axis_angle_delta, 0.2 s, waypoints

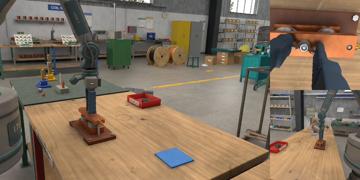R 448 66 99, -1 -1 -100, -13 99 -1, 38. Base. Camera 444 -904 432, 20 95 -25, 98 -20 2

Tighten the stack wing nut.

position: 0.0 0.0 0.0; rotation: -0.13 -0.62 0.77 0.1; gripper: 2.2
base: 0.0 0.0 0.0
